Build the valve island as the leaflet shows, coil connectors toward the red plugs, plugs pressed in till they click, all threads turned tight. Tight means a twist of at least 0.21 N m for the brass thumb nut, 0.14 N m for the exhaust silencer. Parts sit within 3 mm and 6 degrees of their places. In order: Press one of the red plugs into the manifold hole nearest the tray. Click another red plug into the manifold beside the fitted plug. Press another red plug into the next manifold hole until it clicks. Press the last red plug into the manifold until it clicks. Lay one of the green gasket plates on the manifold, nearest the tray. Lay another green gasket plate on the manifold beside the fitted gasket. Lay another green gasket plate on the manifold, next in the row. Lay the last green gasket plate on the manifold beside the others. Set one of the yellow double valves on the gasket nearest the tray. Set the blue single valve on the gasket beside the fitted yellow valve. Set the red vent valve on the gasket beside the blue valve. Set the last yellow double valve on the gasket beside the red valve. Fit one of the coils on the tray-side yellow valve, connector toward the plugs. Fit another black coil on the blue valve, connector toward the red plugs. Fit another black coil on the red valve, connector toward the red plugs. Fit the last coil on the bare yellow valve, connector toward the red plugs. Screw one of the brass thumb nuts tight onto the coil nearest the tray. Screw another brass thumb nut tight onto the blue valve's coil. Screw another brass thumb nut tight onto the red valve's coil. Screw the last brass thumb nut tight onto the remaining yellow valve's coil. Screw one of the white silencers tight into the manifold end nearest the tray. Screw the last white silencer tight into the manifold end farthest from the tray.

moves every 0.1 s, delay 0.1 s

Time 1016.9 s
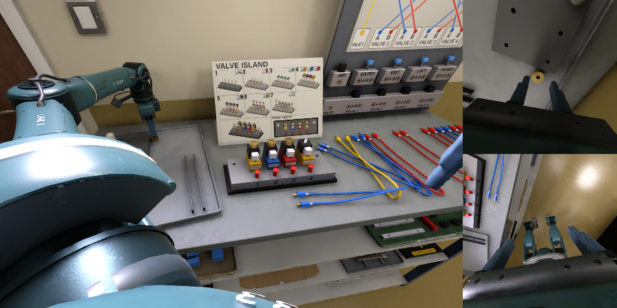C540 R566539277500600501570501428110e605497214 L425602410501600501460499591041e414540335 E546540

L501517497
L500517499
L500511500501500500500
L500504500
hold
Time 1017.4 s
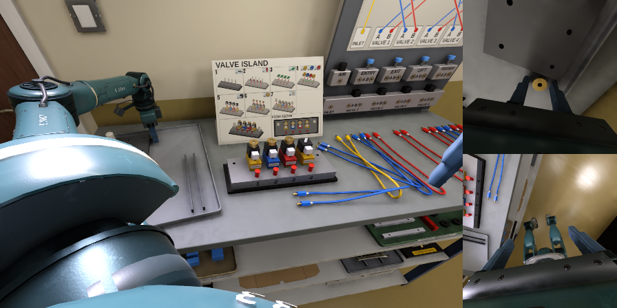C540 R566539277500600501570501428110e604497214 L426610409501600502459499591041e413541335 E546540

hold
L500500500500500500460
hold
hold
hold
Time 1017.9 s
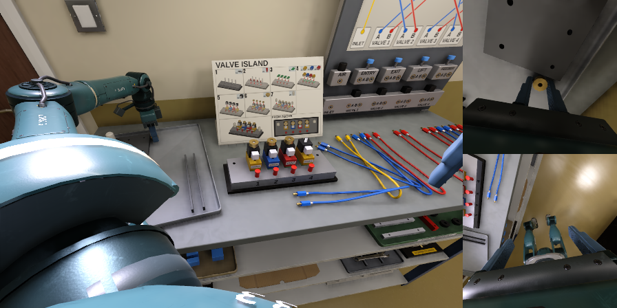C540 R566539277500600501570501428110e605497214 L426610409501600502459499591027e413541334 E546540

hold
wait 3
L501490500500499500500
L504479499500497500500
L515474496500491500500
L528474492500485500500
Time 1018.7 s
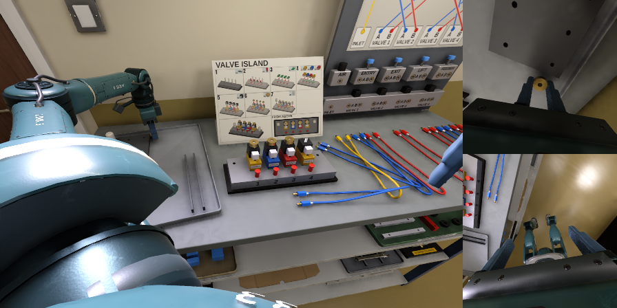C540 R566539277500600501570501428110e605497214 L427605408501600502457499590026e413541334 E546540

L539478489499479500500
L546483487499474500500
L549487487500472500500
L551489486500472499500
L550489486500472499500
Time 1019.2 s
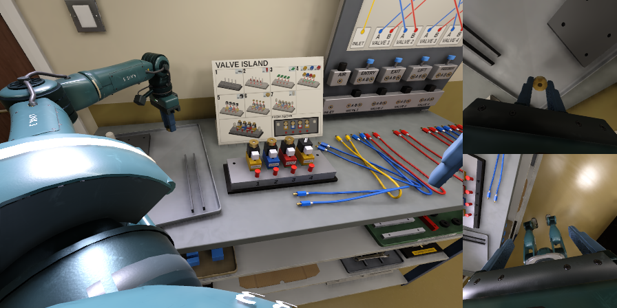C540 R566539277500600501570501428110e604497214 L448594403501600502425499566026e413540334 E546540

L550489486499471500500
L550488487499471500500
L550489487500471499500
L550489486500471499500e522500514
L550489486500471500500e526498516
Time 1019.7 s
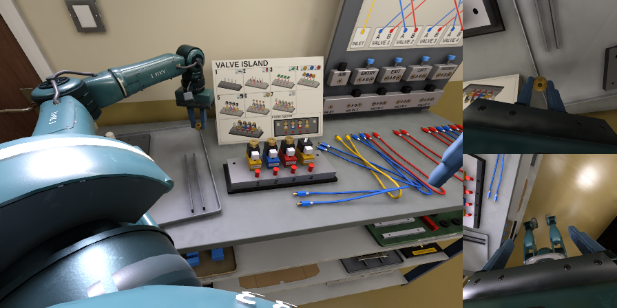C540 R566539277500600501570501428110e604497214 L475588395502600502402501518026e422541341 E546540

L550488486500472500500
L549488486500472500500
L549489487500471499500
L550489487499471500500
L550489486499471500500
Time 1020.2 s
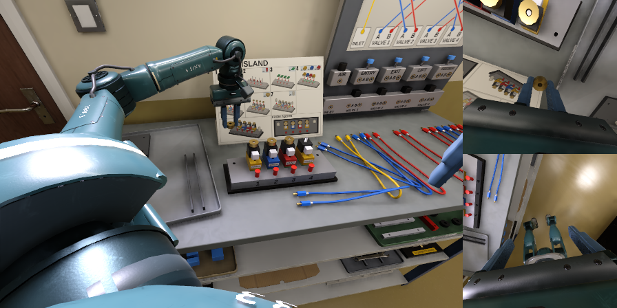C540 R566539277500600501570501428110e604497214 L502581387501600502406502466026e438541348 E546540

L550488486500472499500
L550488486501472499500
L550489486500471500500
L550489486500471500500
L550489487500472500500
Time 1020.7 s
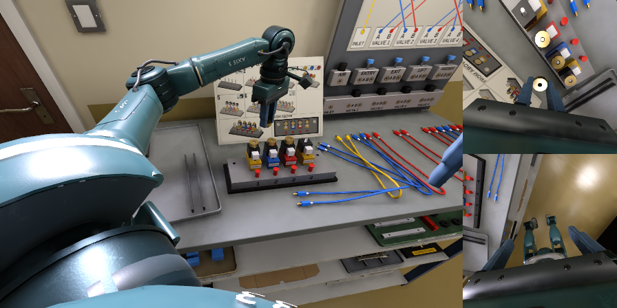C540 R566539277500600501570501428110e604497214 L529575379501600501437502422026e461540352 E546540

L548491487500473499500
L544495488500475499500
L533502491500481500500
L522509494500487500500
L511515497501493499500
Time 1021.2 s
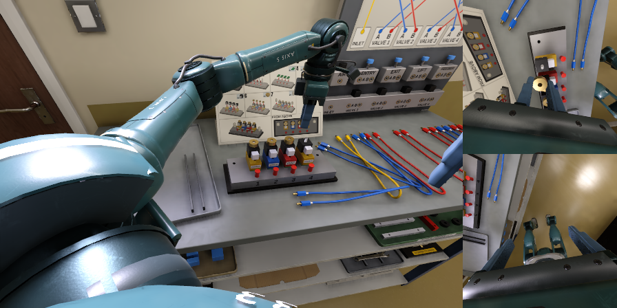C540 R566539277500600501570501428110e604497214 L553572373501600501479501402026e483537350 E546540

L503518499
L500512500
L500504500
hold
hold
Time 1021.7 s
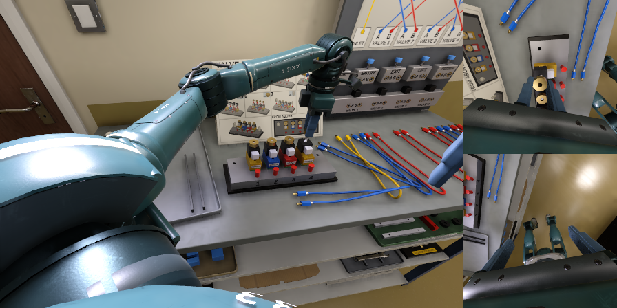C540 R566539277500600501570501428110e604497214 L556578372502600502485502401026e485540349 E546540

L501505499499500501500
L501510499
L501512499
L500511500
L500512500
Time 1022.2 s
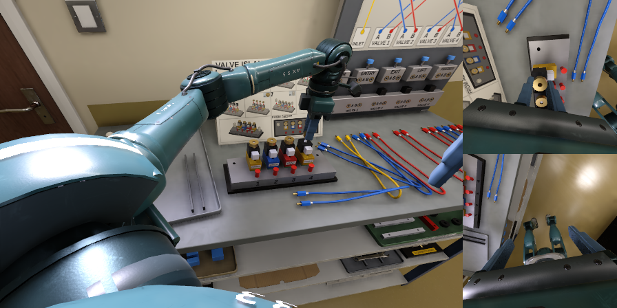C540 R566539277500600501570501428110e605497214 L557580372501600501485501401026e486541349 E546540

L500512500499500501500
hold
hold
L499504501
L499498501
L499494501
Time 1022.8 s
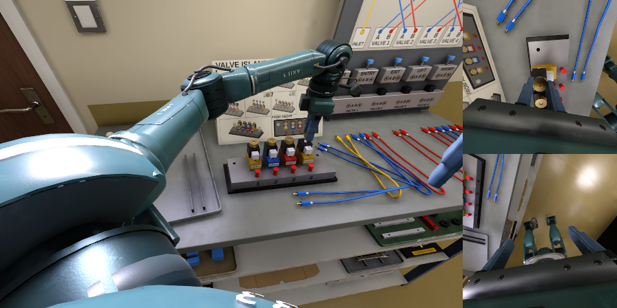C540 R566539277500600501570501428110e605497214 L557581372501600500485501401025e486541349 E546540

L500490500
L500492499
hold
hold
L499502501499500495500
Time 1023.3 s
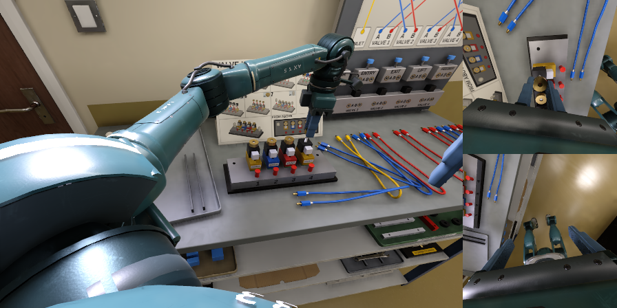C540 R566539277500600501570501428110e604497214 L557578372501600500485501401025e486540349 E546540

L497504500499500490500
L497507500499500492500
L499510500
L501511500
L501512500
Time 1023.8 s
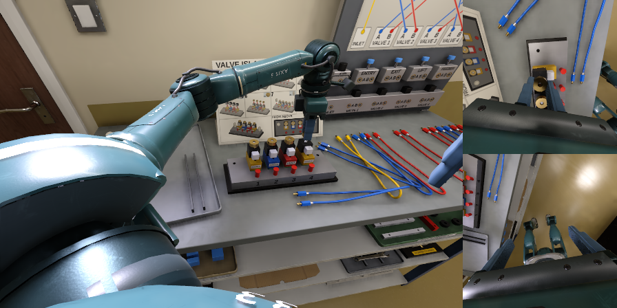C540 R566539277500600501570501428110e605497214 L556581372511599499485501401025e480543351 E546540

hold
hold
hold
L501507500
L501501500
L501496500
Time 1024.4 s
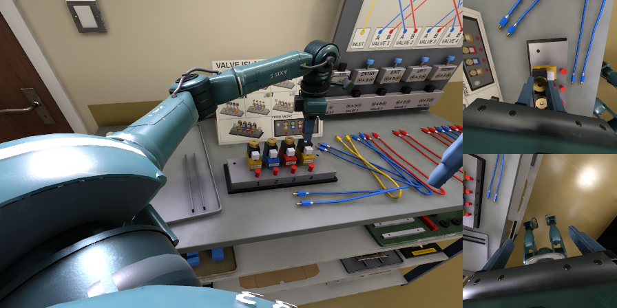C540 R566539277500600501570501428110e605497214 L556581372511599499485501401025e480543351 E546540

L500492500
L500492500
L500497500
hold
hold
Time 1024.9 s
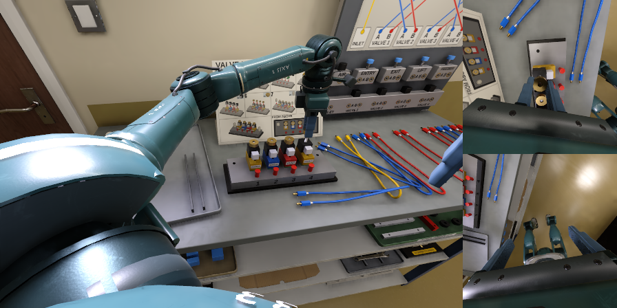C540 R566538277500600501570501428110e604497214 L556578372511599499485501401025e480542351 E546540

L499502500501500505500
L499505500502500509500
L500507499502500507500
L500509500
L499509500
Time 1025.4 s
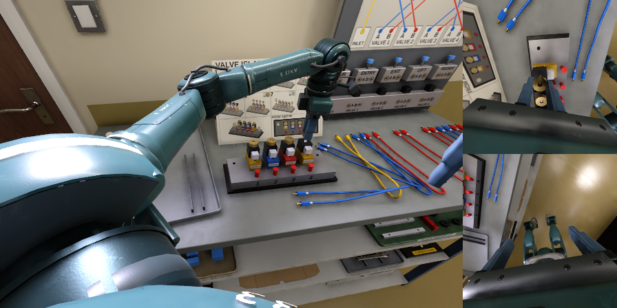C540 R566539277500600501570501428110e604497214 L556580372502600501485502401025e484541350 E546540

L500512501
L500513501
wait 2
L499507501
L499501501
L499496501
